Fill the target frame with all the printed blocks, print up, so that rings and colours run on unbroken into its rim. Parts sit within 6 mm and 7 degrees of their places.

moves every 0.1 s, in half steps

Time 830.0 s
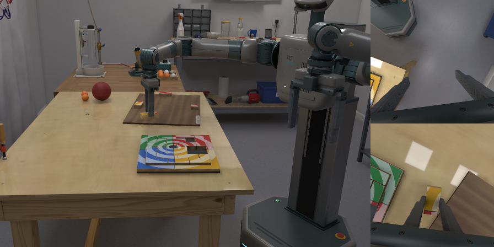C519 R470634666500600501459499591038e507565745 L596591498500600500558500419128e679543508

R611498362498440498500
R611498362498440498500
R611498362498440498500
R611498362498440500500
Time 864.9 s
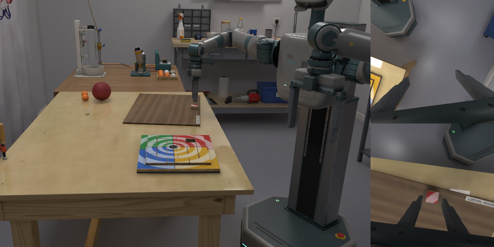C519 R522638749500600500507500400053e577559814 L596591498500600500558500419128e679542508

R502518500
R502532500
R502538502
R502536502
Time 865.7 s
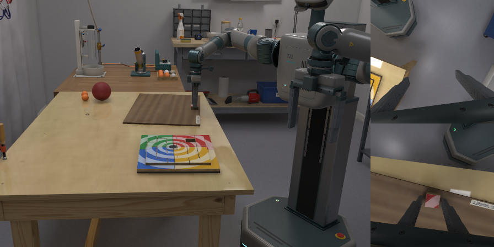C519 R522646749500600500507500400051e575559813 L596591498500600500558500419128e679542508

hold
hold
R502496500
R502486500
R502470500
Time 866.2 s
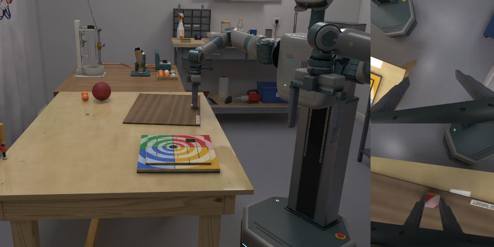C519 R523645749501600500507500400038e575559813 L596591498500600500558500419128e679542508

R500446498e509504505
R500430496e504506500
R500440480
R499462460
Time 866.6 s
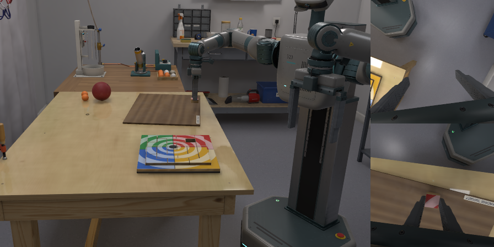C519 R522636748500600500507500400038e576560813 L596591498500600500558500419128e679543508

R497484423
R495494393
R494498366
R494498350
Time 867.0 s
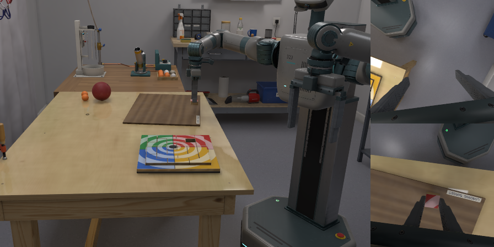C519 R521634729501600501507501400038e560561807 L596591498500600500558500419128e678543508

R493500342
R493500340
R495498340e354520374
R495498340e363514361
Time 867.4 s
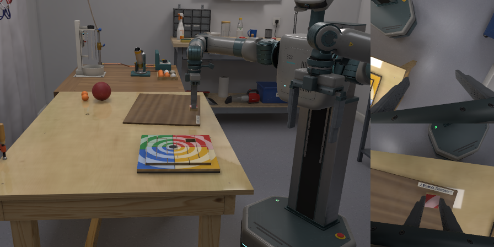C519 R520634702501600501507501400038e534565789 L596591498500600500558500419128e679543508

R493496340
R493498340
R493498340
R495498340498502502500
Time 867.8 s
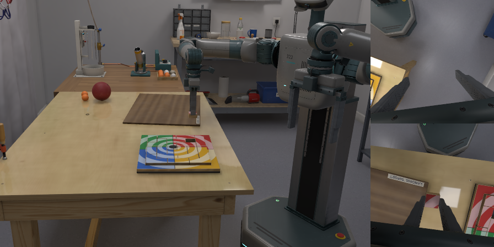C519 R518634675501600501507501400038e514567762 L596591498500600500558500419128e679543508

R495498342
R495498342e445506336
R492498344
R492498346
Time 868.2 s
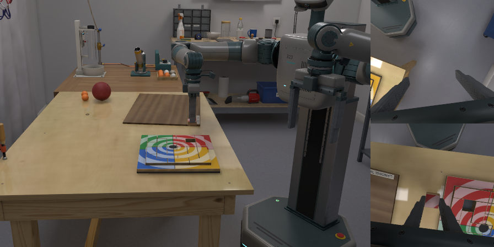C519 R517634648501600501506501400038e504569734 L596591498500600500558500419128e679543508

R493498356
R495498371
R495500393
R496506413
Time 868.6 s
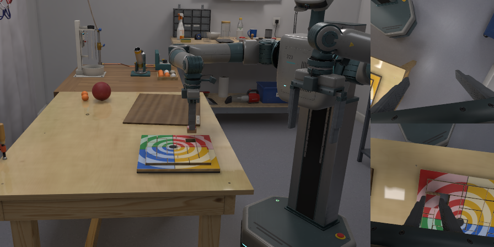C519 R516635626501600501506501400038e501570711 L596591498500600500558500419128e679543508

R495516439
R497526461
R498526480
R501520492
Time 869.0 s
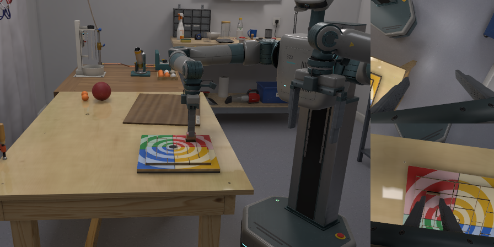C519 R515638619500600500506500400038e502572703 L597591498500600500558500419128e679543508

hold
R500502502
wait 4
R500498504
hold
hold
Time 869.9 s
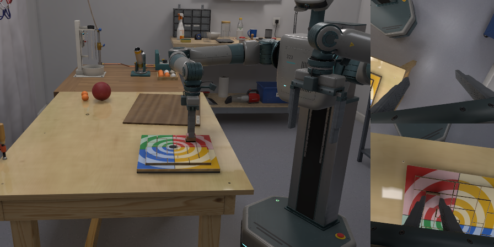C519 R515640619500600500506500400038e502573703 L597591498500600500558500419128e679543508

R500500504
hold
R498504504
R500508504
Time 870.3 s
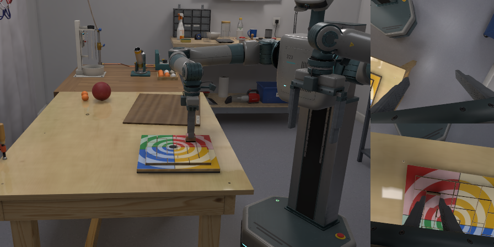C519 R515640619500600500506500400038e502573703 L597591498500600500558500419128e679543508

R500510504
R502512502
R502512502
R502514502
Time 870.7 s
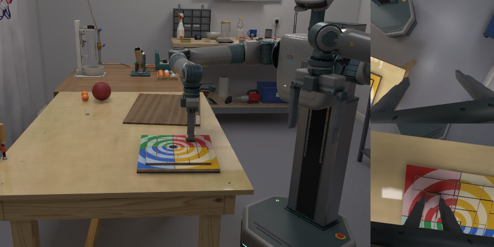C519 R515642619500600500506500400038e502574703 L597591498500600500558500419128e679543508

R502518502
R500514502
R500510502
hold
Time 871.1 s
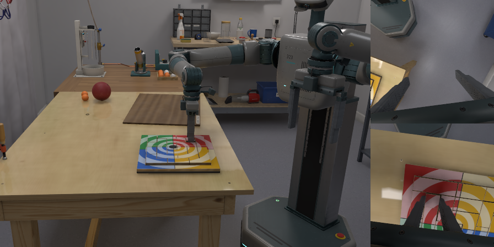C519 R515645619500600500506500400038e502576703 L597591498500600500558500419128e679543508

hold
hold
R502498502500500500510
R502498502500500500506
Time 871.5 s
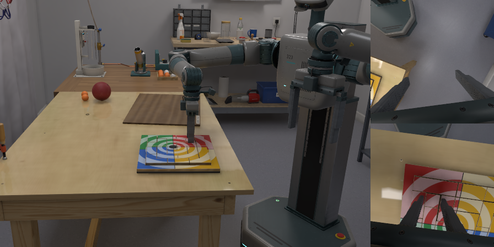C519 R515645619500600500506500400048e502576703 L597591498500600500558500419128e679543508

R502496502
R500486502
R502470502
R506436503e496460500
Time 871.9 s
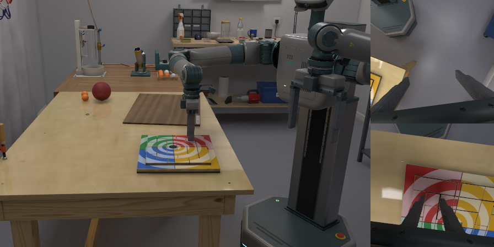C519 R515642619500600500506500400044e502575703 L596591498500600500558500419128e679543508

R515406508
R537382514
R559380525500500500536
R579402532
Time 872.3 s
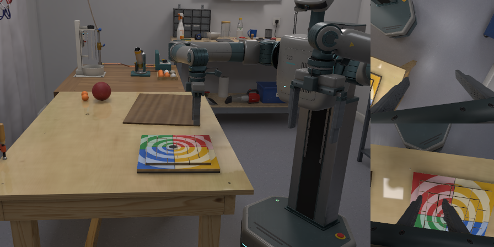C519 R522623621500600500506500400070e501565704 L597591498500600500558500419128e679543508

R587434534
R579466532
R563486526
R542496517
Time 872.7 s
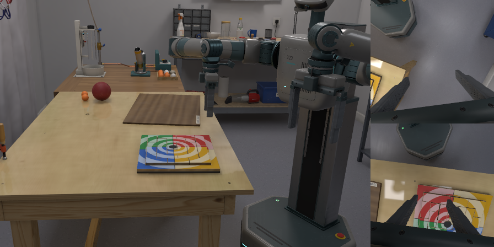C519 R534617626499600500506500400080e501560704 L597591498500600500558500419128e679543508

R525498511
hold
hold
hold
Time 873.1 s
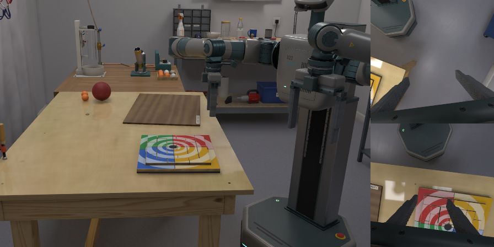C519 R536617627500600500506500400080e501560704 L597591498500600500558500419128e679543508

hold
hold
hold
hold
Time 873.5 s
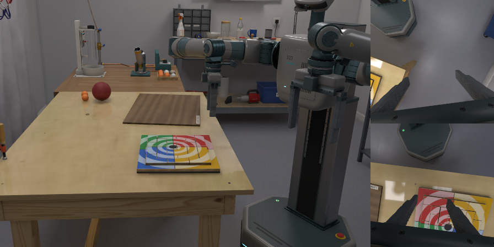C519 R536617627500600500506500400080e501560704 L597591498500600500558500419128e679543508

hold
hold
hold
hold
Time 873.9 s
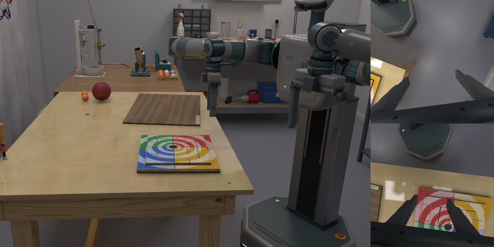C519 R536617627500600500506500400080e501560704 L597591498500600500558500419128e679543508

done
